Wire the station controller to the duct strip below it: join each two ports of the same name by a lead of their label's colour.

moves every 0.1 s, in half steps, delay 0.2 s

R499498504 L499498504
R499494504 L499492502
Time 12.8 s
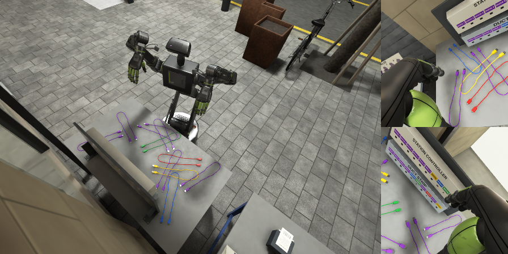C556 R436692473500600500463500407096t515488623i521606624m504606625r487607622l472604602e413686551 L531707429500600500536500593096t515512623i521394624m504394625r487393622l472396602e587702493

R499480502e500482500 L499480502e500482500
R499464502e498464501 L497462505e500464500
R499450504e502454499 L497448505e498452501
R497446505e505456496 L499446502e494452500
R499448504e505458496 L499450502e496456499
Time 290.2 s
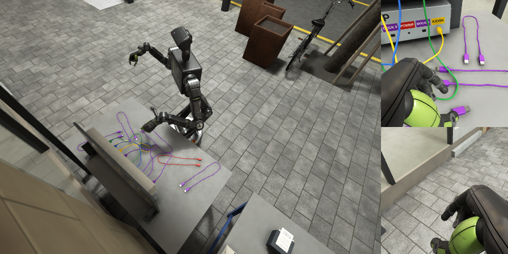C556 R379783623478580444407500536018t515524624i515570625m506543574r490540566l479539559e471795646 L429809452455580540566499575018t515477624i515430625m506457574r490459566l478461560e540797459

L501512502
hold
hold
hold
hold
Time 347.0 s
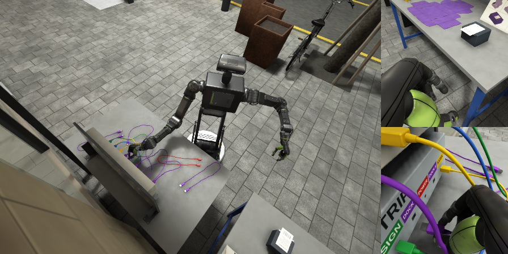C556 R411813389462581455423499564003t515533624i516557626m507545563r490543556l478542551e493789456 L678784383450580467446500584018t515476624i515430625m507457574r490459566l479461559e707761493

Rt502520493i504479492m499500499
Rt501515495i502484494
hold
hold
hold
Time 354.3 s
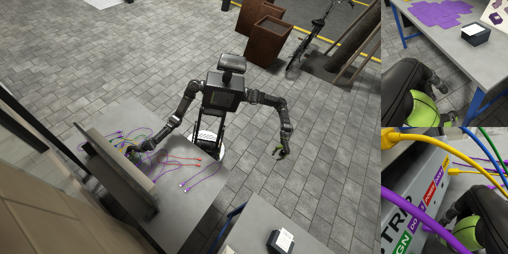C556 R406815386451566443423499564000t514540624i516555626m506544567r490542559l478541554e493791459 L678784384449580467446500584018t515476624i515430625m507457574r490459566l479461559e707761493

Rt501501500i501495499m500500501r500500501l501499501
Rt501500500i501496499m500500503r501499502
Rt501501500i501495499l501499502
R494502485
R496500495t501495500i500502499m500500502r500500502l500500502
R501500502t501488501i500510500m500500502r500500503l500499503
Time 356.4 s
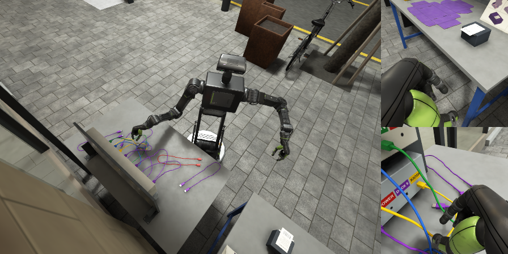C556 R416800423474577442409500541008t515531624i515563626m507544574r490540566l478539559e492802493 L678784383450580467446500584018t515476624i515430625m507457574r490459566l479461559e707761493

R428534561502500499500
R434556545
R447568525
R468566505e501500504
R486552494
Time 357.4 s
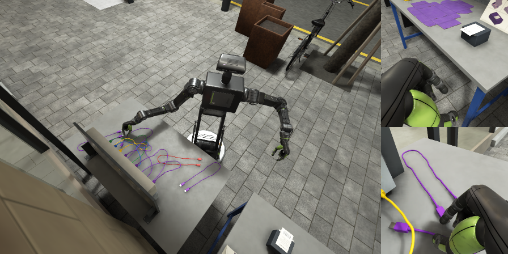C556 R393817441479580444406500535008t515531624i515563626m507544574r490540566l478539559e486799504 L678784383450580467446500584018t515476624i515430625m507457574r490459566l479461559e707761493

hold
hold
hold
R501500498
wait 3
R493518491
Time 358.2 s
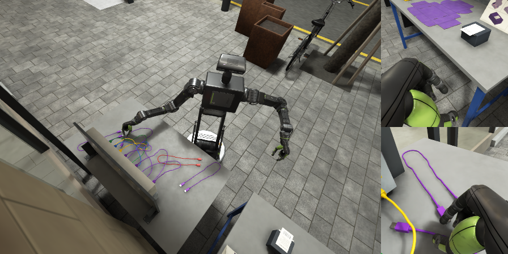C556 R393817440479580444406500535008t515531624i515563626m507544574r490540566l478539559e486799504 L678784383450580467446500584018t515476624i515430625m507457574r490459566l479461559e707761493

R489534482
R488538478
R489530482
R493520489
R497510497
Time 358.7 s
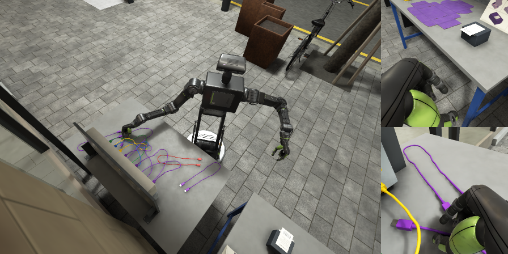C556 R391824437479580444406500535008t515531624i515563626m507544574r490540566l478539559e486799501 L678784383450580467446500584018t515476624i515430625m507457574r490459566l479461559e707761493

hold
hold
Rt499505500i500494500
hold
Ri501494500
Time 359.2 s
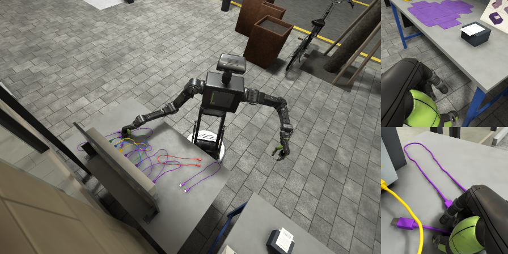C556 R390826436479580444406500535007t516531625i515563626m507544574r490540566l478539559e485799499 L678784383450580467446500584018t515476624i515430625m507457574r490459566l479461559e707761493

Rt499505500i501493500
Rt499505500i501494500
Rt499505499i501494499
Rt499506499i501494498
Rt499505500i501494499
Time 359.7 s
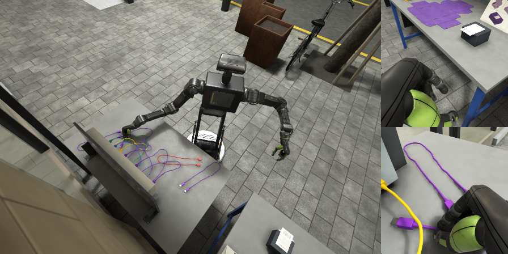C556 R390826436479580444406500535000t516538625i517553626m507544574r490540566l478539559e485799499 L678784383450580467446500584018t515476624i515430625m507457574r490459566l479461559e707761493

hold
Rt499507500
Rt499507499
Rt500509497i501493498
Rt500519493i502484493m500500498r500501498l501501498
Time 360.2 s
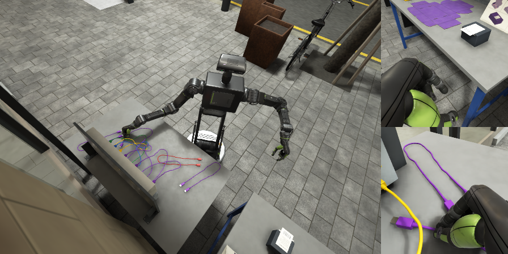C556 R390826436479580444406500535000t516540626i517550625m507544574r490540566l478539559e485799499 L678784383450580467446500584018t515476624i515430625m507457574r490459566l479461559e707761493

Rt501526490i504477489m500500497r500500497
Rt501527489i503475488m500500497l501501497
Ri501476488m500500497r500500497
Rm500500497r500500497l500500498
Rm500500497r500500497l500500498
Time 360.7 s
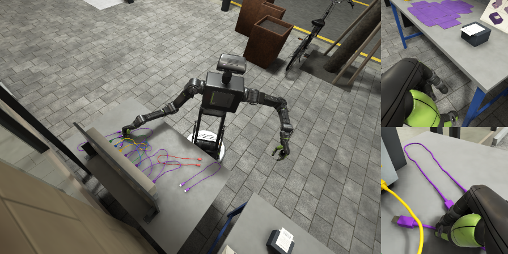C556 R390826436479580444406500535000t515541626i518549625m507544570r490540563l479540556e485799499 L678784383450580467446500584018t515476624i515430625m507457574r490459566l479461559e707761493

Rm500500497r500500497l500500498
Rm500500497l500501498
Rm500500497r500501497l500501498
Rm500500497l500501498
Rl500501498
Rm500501498r499501499
hold
Rr499501499
Rr500501499
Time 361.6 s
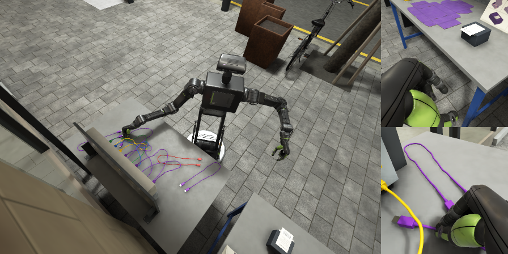C556 R390826436479580444406500535000t515541626i518549625m507545563r490542557l478542551e485799499 L678784383450580467446500584018t515476624i515430625m507457574r490459566l479461559e707761493

Rr500501499
hold
hold
hold
Rr500501500
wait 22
R501502504
R510502520
R517500539
R525500553500502500500
R527500561
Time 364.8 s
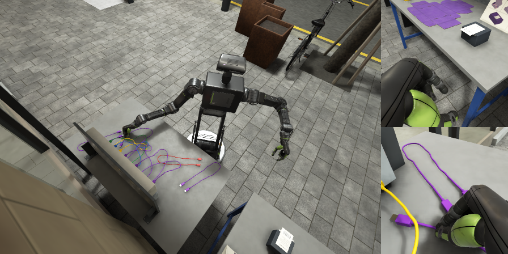C556 R392826440479580444406500535000t514541626i518549625m507545563r490543556l478542551e487800503 L678784383450580467446500584018t515476624i515430625m507457574r490459566l479461559e707761493

R528500563500502500500e530506556
R528500563
R527500561500502500500m500500501r500499501l501500501
R527498561
R529498560500502500500r499500500l501500500
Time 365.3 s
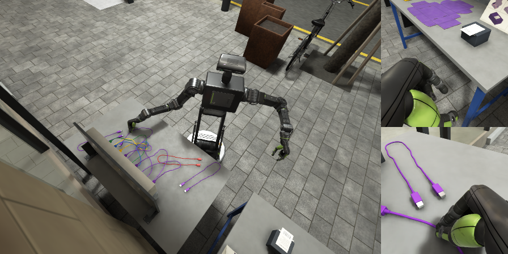C556 R399825456477580444407500537000t513542625i518549625m507545563r490543556l478542551e496802516 L678784383450580467446500584018t515476624i515430625m507457574r490459566l479461559e707761493

R527498561m500500499r500501499l500500499
R523498554500502500500m500500499
R519498545t505525490i504477489
R511500524t504515494i502487494m500499502r500499502l500499501
Rt503497498i499506499m500499506r500499503l501499503
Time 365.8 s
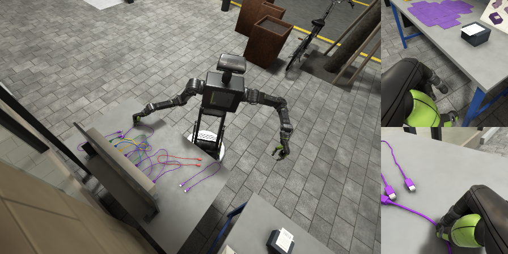C556 R406825471476580444408500539000t513542625i517549625m507545563r490543556l478542551e505801527 L678784383450580467446500584018t515476624i515430625m507457574r490459566l479461559e707761493

R499500498t502485499i498520501m500498508r500498508l501498507
Rt502484499i498523501m500499508r500498507l500499505
Ri498516501m500500503
Rm500500502r500499503l500500502
Rt500498500m500500502
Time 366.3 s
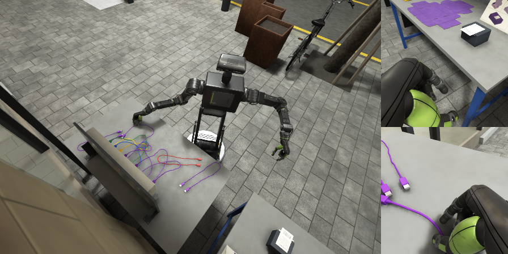C556 R406825472476580444408500539013t515528624i515567626m507543572r490541564l478540557e506801528 L678784383450580467446500584018t515476624i515430625m507457574r490459566l479461559e707761493

hold
Rl500500501
R499498498
R499490498
R499480498
R500462500e484490511
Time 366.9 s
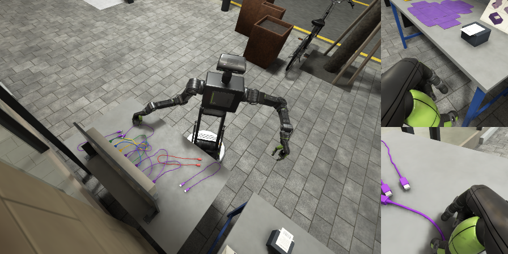C556 R406825472476580444408500539018t515524624i515570626m507543574r490540566l478540559e506801528 L678784383450580467446500584018t515476624i515430625m507457574r490459566l479461559e707761493

R500448500
R498462501
R498486499
hold
hold
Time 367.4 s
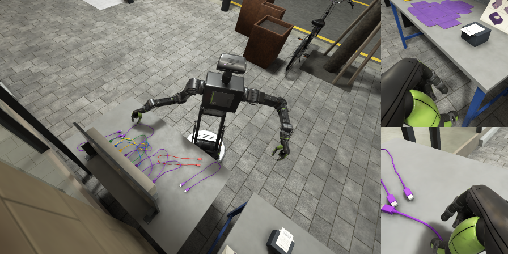C556 R406816472476580444408500539018t515524624i515570626m507543574r490540566l478540559e503800530 L678784383450580467446500584018t515476624i515430625m507457574r490459566l479461559e707761493

hold
hold
R499502498
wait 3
R486474481
R472452458500502500500
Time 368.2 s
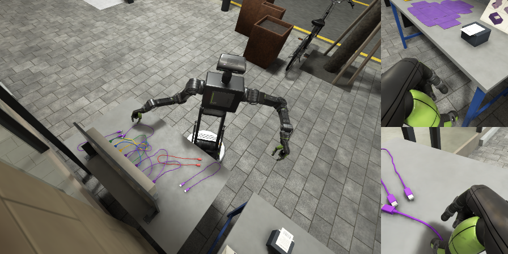C556 R406816472476580444408500539018t515524624i515570626m507543574r490540566l478540559e503800530 L678784383450580467446500584018t515476624i515430625m507457574r490459566l479461559e707761493

R456454431500504500500
R446476417501504498500e428490433
R445504413502504499500e437488430
R452530422500504500500e459492434
R466546443500504500500e482500449
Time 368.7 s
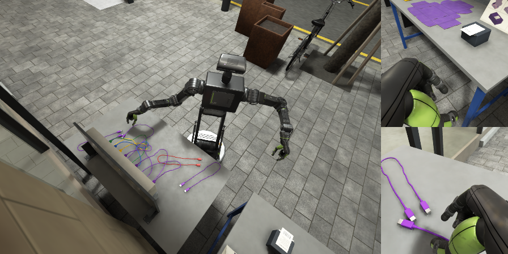C556 R398808459476580445409500540018t515524624i515570626m507543574r490540566l478540559e490798519 L678784383450580467446500584018t515476624i515430625m507457574r490459566l479461559e707761494

R480548466
R494530485
hold
hold
R501500502
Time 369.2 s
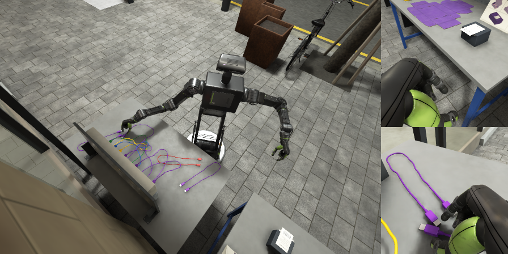C556 R390818446474580446410500543018t515524624i515570626m507543574r490540566l478540559e485798507 L678784383450580467446500584018t515476624i515430625m507457574r490459566l479461559e707761493

hold
hold
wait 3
R500512516t500502499i501496499
R501524527t500509498i501489497m500501499r500501499l501500499
R500530521t500502500i501496500m499501501r500501500l501499500
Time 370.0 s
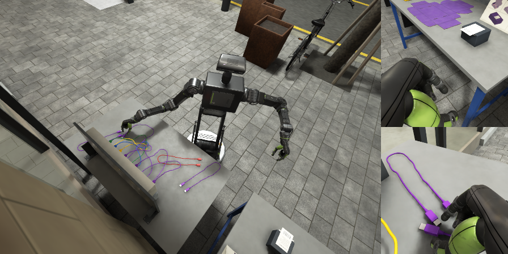C556 R390818447474580446410500543018t515524624i515570626m507543574r490540566l478540559e485798508 L678784383450580467446500584018t515476624i515430625m507457574r490459566l479461559e707761493

R500528506t500508498i501492498m500500499r500500499l501500499
R500522500t501514496i502487496m500500497r500500497l500500497
R499516498t500500501i499500500m500500501r500500501l500500501
R498508492t500503500i500497500m500500499r500500499l500500501
R494504487t499492503i498510503m500500502r500500502
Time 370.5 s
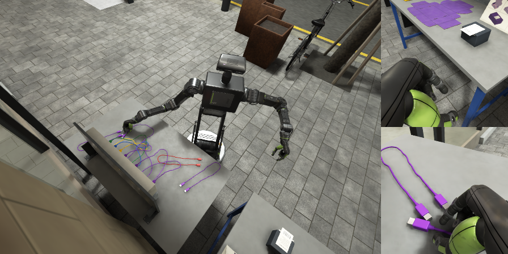C556 R390825450474580446410500543000t516537621i517555622m507543572r490540564l479539557e487799509 L678784383450580467446500584018t515476624i515430625m507457574r490459566l479461559e707761493

R491500484m500500501l500500501
R491498482t499494502
R491500482
R493500483t500497500
R497502488t500498500
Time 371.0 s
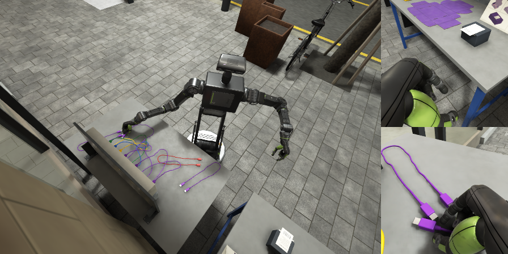C556 R388826447474580446410500543009t515530624i515564625m506544574r490540566l479539559e485798506 L678784383450580467446500584018t515476624i515430625m507457574r490459566l479461559e707761493

hold
hold
R497500497t499504500i500496500
R494500493t499505500
hold
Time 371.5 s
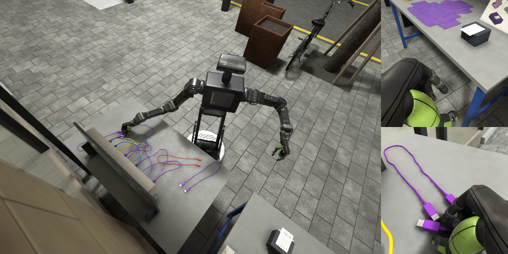C556 R388826445474580446410500543010t516529624i515564625m506544574r490540566l479539559e485798504 L678784383450580467446500584018t515476624i515430625m507457574r490459566l479461559e707761493

Rt499505500i500496500
Rt499500500i500498500
Rt501511497i502490497m500500499r500500499l500500499
Rt502522491i504480491m500500497r500500497l500500497
Rt502523491i504479491l501500497
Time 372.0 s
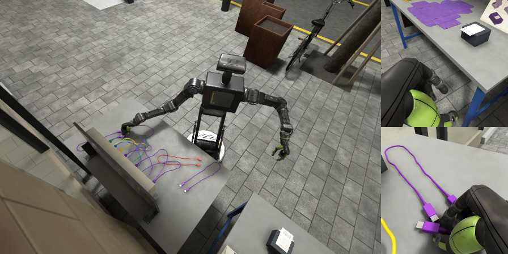C556 R387826444474580446410500543004t516533625i516560625m506544574r490540566l479539559e484798504 L678784383450580467446500584018t515476624i515430625m507457574r490459566l479461559e707761493

Rt500513496i501488496m500500497r500500497
Rt499502500i499498500m500500497r500500497l501501498
Rt500503499i500496499m500500497l500500498
Rt499497503i499503503m500500504r500500504l500500503
R501502502t499494502
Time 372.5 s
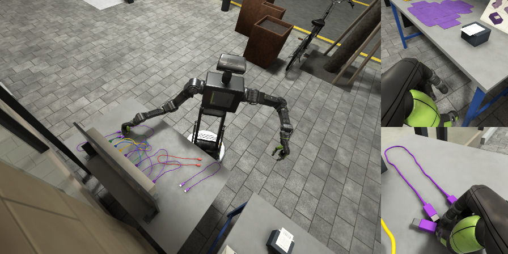C556 R387826444474580446410500543000t516542622i517552623m507544570r490540561l479540556e484798504 L678784383450580467446500584018t515476624i515430625m507457574r490459566l479461559e707761493

R511500516t500497501i499503501
R519500532t501507498i501494498m499500500r499500500
R522498542m500500498r500500498l500500499e520506544
R519498538i501493498m500500497r500500498l500500498
R511498524t500502499i500498499m500500499l500500499
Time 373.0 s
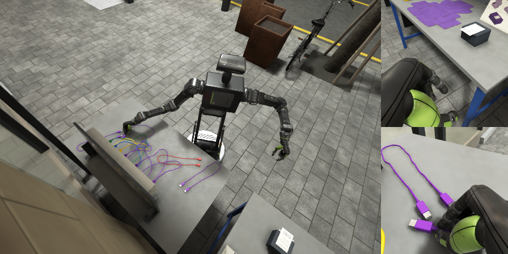C556 R390826449474580446410500543000t515539624i516554625m506544573r490540565l479539559e487799507 L678784383450580467446500584018t515476624i515430625m507457574r490459566l479461559e707761493

R504498507t500493500i500507500m500500501r500500501l500500501
Rt500487500i499513500m500500502r500500502
Rt500486501i499514500m500500502
Rt500491500i499509500l500500501
Rt500496500m500500501
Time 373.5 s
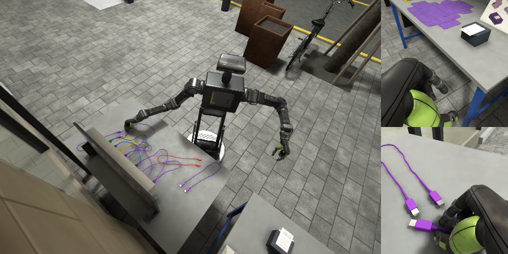C556 R392826453474580446410500543010t515529624i516565625m506544573r490540565l479539559e489800512 L678784383450580467446500584018t515476624i515430625m507457574r490459566l479461559e707761493

Rt500499500
R500498500
R500492500
R499484498
R502474491500494500500
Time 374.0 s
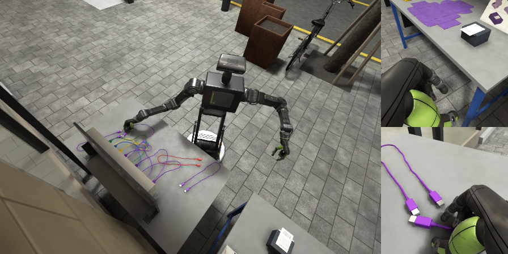C556 R392825453474580446410500543016t515525624i515568625m506544574r490540566l478539559e489800512 L678784383450580467446500584018t515476624i515430625m507457574r490459566l479461559e707761493

R505470486500488500500
R503478489
hold
hold
hold
